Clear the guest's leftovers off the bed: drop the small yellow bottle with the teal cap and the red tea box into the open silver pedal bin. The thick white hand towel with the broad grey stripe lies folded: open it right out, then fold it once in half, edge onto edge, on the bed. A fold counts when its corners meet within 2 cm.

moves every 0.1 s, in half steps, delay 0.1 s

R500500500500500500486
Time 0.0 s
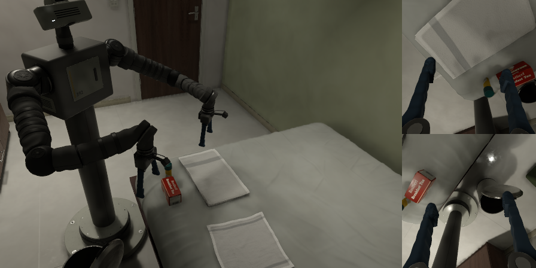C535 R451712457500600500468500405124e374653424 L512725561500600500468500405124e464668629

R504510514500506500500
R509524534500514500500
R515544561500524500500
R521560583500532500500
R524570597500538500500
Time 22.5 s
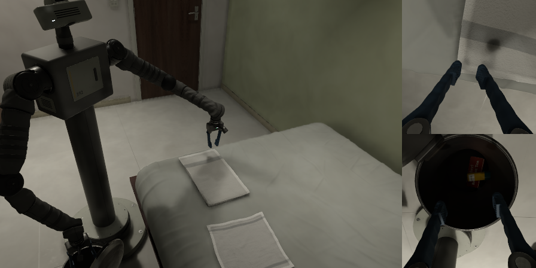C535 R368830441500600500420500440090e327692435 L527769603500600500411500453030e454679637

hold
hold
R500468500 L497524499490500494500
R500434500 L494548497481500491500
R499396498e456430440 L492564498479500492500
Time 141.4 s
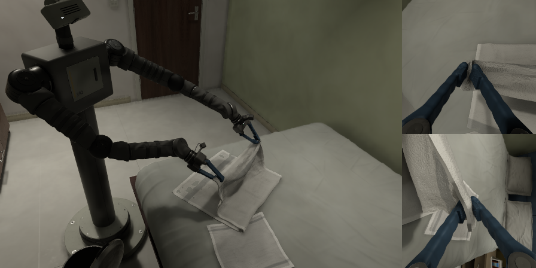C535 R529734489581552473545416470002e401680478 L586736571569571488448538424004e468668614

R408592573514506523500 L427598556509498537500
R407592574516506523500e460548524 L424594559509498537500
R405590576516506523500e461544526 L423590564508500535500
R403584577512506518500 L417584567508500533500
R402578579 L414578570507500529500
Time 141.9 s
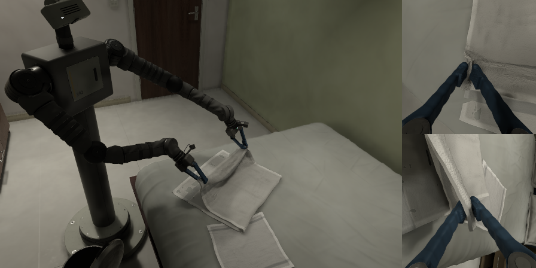C535 R511752504571566476555426461002e392691482 L571755583550586494441529425004e465672617

R400570581503504505500 L412570570506500527500e479514557
R400566581500504502500 L410564573506500525500
R398562582 L410558573506500525500
R400558581500504500500 L412554570506500523500
R412550572500504500500e448536539 L422546562503500522500
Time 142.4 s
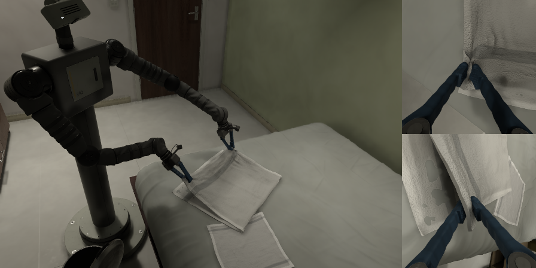C535 R489767521568569475556429458002e378704491 L552770598534594499436522426004e460676630

R430540558e460526532 L434538551502500518500
R453526538 L457524535
R476514520500502502500
L492504508
hold
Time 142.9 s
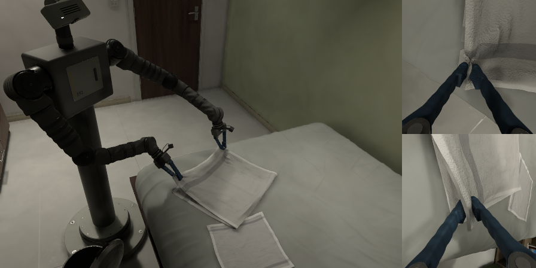C535 R480772529568569474556429457002e372707495 L543774605527596500435518426004e457677636

hold
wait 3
R503506495 L501512498
R508512492 L501526496500500500500
R512518489 L503538495
R516520488 L505540495500500498500
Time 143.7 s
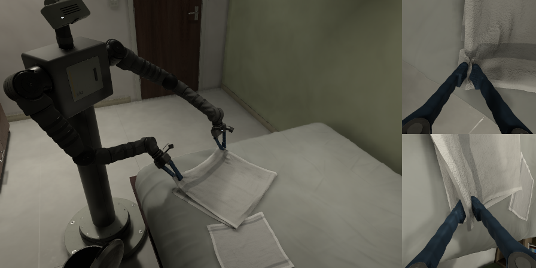C535 R480773529567569474556429457002e373707495 L543776605526597500435518426004e457677635

R516522488 L505542495
R514522489 L505540495500500498510
R511516493 L501528496500500498508
L500514498500500498520
hold
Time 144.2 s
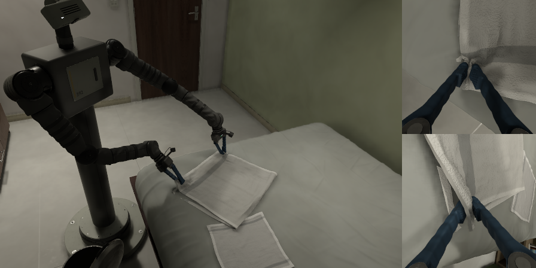C535 R483777526567569474556429457002e375705496 L544784604527596500435518426007e457680627

L497506497500500500524
L495504497
hold
L489512490499502502500
R500500498 L492508492
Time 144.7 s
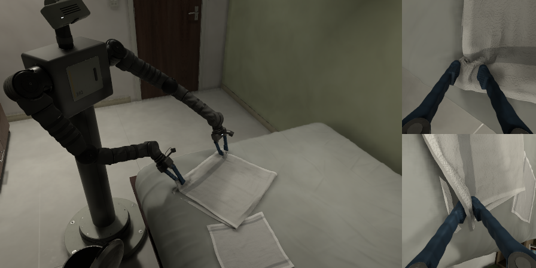C535 R483777526567569474556429457002e376705496 L545783605528596500435519426034e457680628

R496504493 L492490494
R493508487 L494466493
R491510481 L497444497
R491512480 L502428501
R491512480 L500430500
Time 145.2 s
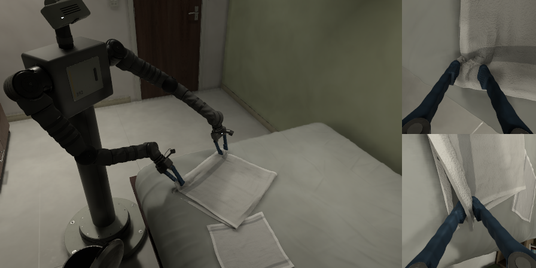C535 R482778524567569474556429457002e374706494 L544777604528596500435519427036e457678634

R491512480 L500436500
R492508485 L500454500
L500474500
hold
hold
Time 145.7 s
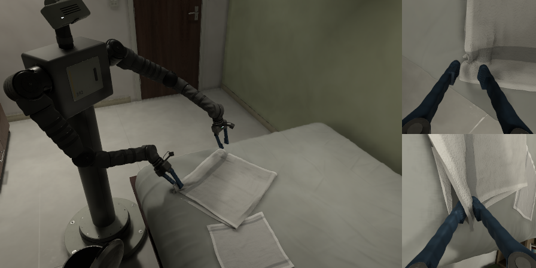C535 R481780521567569474556429457002e373706492 L544768604528596500435519427036e457674639

hold
hold
R502496501 L495522495500500500497
R505494505 L489542490
R506490509 L485560487
R509490510 L485562487
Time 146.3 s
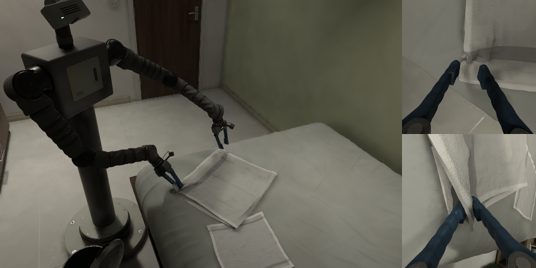C535 R481779521567569474556429457002e373706492 L544770603527596500435518427036e457675638

R507488511 L490556492
R509488510 L494550493
R509488510 L498546499
R509490510 L500542498
R506492507 L500530502
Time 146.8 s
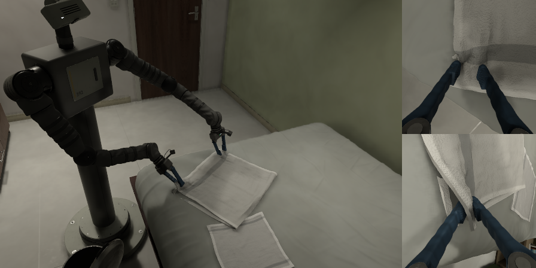C535 R482777523567569474556429457002e374706494 L542781602527596500435518427033e456680632

hold
L500514500
L500514500502500500490
hold
hold
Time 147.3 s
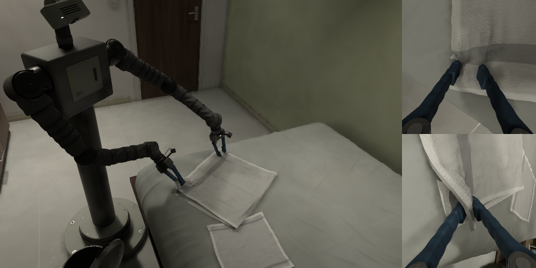C535 R483776524567569474556429457002e375705495 L542783602527596499434518427032e456681630

hold
hold
L503512503
L503512503500498498497
hold
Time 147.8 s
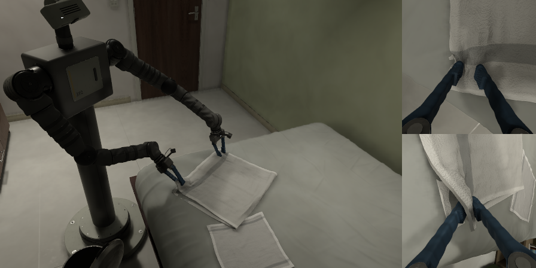C535 R483776524567569474556429457002e375705494 L541783601526597500434518427022e456681629

L503512505501500498490
L503512505501500498500
L502510501501500498495
L502512501500500498495
hold
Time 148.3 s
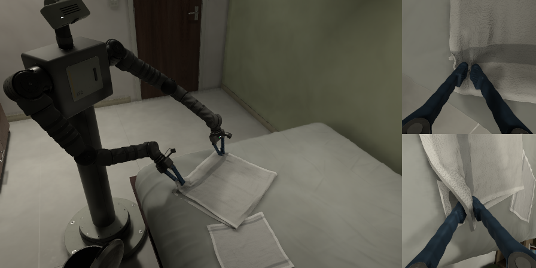C535 R483776524567569474556429457002e375705495 L541784602526596500435518427003e456681629

L502510501500500498500
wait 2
L504506501
R502492501 L509492496
R504482501 L515474492
R504472501e501498487 L518458488e511480512
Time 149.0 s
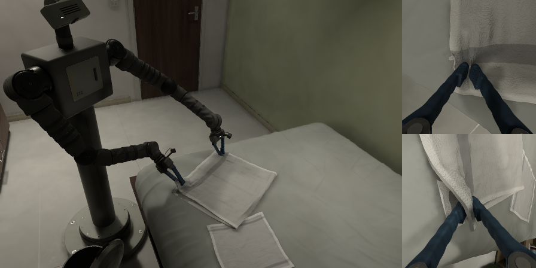C535 R483776524567569474556429457002e375705494 L542784602527596500435518427003e456681629

R504470499 L517444486e512474518
L517444486
R502488500 L516448488
L510462491
L507478494
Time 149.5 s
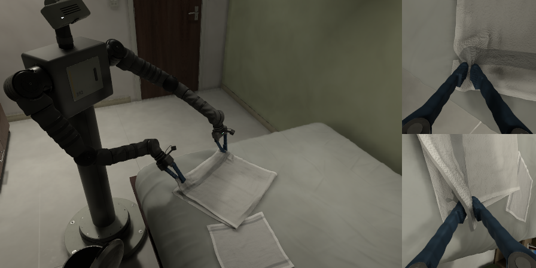C535 R484771524567569474556429457002e375705493 L545775599527596500435518427003e458677631

hold
hold
hold
hold
R512470491500498498500 L514468490499500496500
R528434479 L530434479498500492500
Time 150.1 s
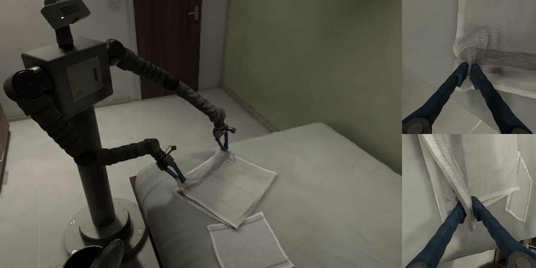C535 R484771524567569474556429457002e375705493 L546772598527596500435518426003e459676632

R547394464500496498500 L547394464497500488500
R559368455500496498500 L555372456495500489500
R566352449497496497500e539468458 L563358452495500487500
R568344449e546462460 L565350452495500487500
R568342449497496497500e553456463 L564348450496502484500
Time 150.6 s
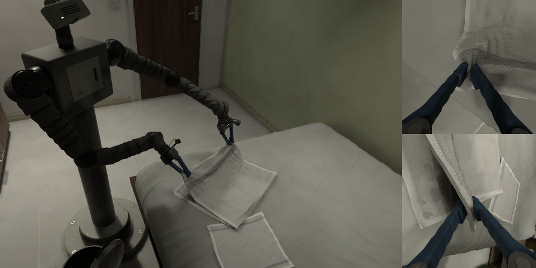C535 R492752518569568475556429458002e379702487 L554753592534594498436521426003e462671633

R568342447497496497500e554452469 L566348449496502484500
R569344446497496497500e557446470 L568352449496502484500
R573346444497496497500 L571354446494500483500
R578350440497496497500 L576358441493500479500
R584354437497496497500 L584362437492500473500
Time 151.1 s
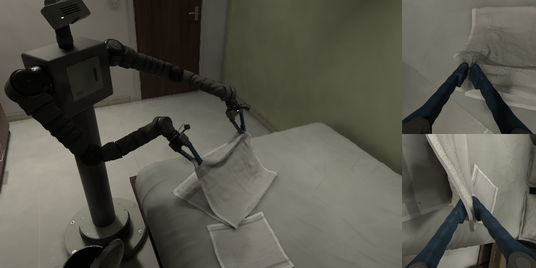C535 R506722507571567476556427461002e390693480 L567724582543590494438525426003e468661629

R591362431496494491500 L592370431489502462500
R597368425493494487500 L599378425486502448500
R606378417490494484500 L603388422481502439500e510488473
R613384412490494482500 L607394421480502433500
R618392408489494480500 L608402419479502431500
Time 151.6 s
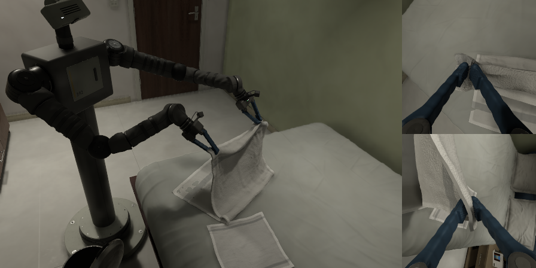C535 R524695494575562476553423465002e402676475 L586699568565575487445535424003e472655621

R619402406489494478500 L608408419479502431500
R616426411489492480500 L599422425480502433500
R606456419490492484500 L587436434480504435500
R566516447494494493500 L554490452486504452500
R518580481501498504500 L523552474495502472500
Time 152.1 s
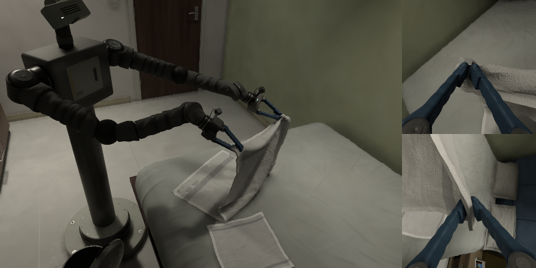C535 R547677476582551476545415473002e413656474 L606681554590538479463544419003e474655607

R477634514507500511500 L489612498501500494500
R456660533510500516500 L468646520506498507500
R443662544510500516500e470576503 L453656536506498515500
R434654551508502517500 L443658546509498520500
R421646558507504513500 L436650552511498528500
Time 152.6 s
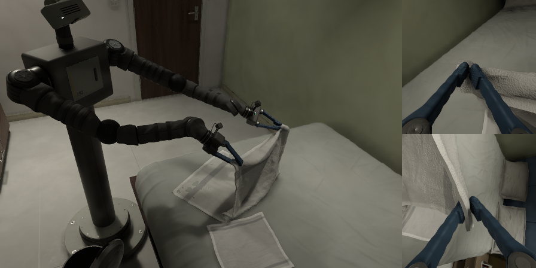C535 R546699477579557479550419471002e411661477 L606699553593531478465547419003e470664600

R414638564507506511500 L429642554513498538500
R409632569506508509500 L423634557513498546500e492510563
R408628571506508509500 L419630558514498550500
R406628572504508509500 L418628561514498552500
R406628572504508509500 L416626563515498554500
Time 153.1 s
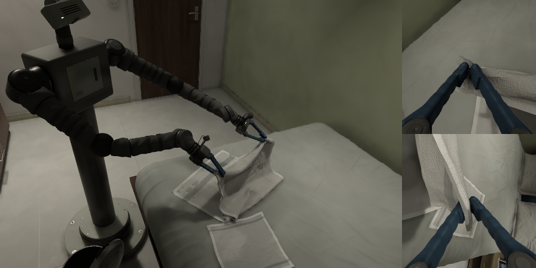C535 R529727490574563478555424465002e401679479 L593727564583553483456543421003e467670612

R406626572506508509500 L414624564515500554500
R405620574506508509500 L415620566515500554500
R406608572506508507500e445558536 L412612564514500550500
R406596572 L411602564511498545500
R408582571500504502500 L407590567509498537500
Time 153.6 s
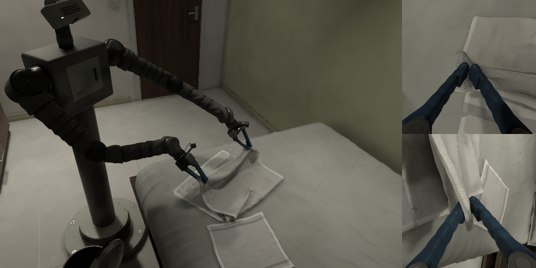C535 R511751504569568477557428460002e390694486 L576751576559580491443534425003e466672615

R408574571500504502500 L406580572507498529500
R407568574 L407570574508498525500
R407566574500504500500 L405566574508500523500
R412560570500504500500 L410560571508500523500
R420554562e453528534 L419552565505500521500
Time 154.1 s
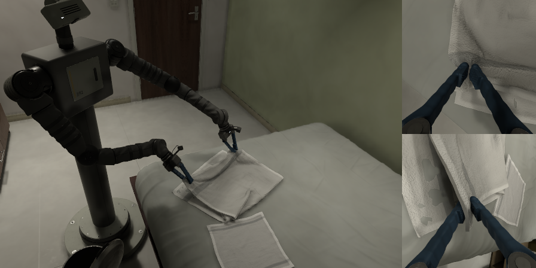C535 R490767519568569475556429458002e375705494 L556769592540592497437525426003e459677628

R445536544 L443538544
R469520526
hold
R497502503 L497502503500500502500
L498500500500500502500
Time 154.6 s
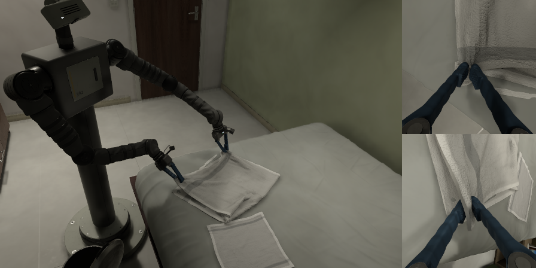C535 R482773526568569474556429457002e371708497 L547775599533594498436521426003e457678633

hold
hold
hold
hold
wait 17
R521480485 L521478485499500496500
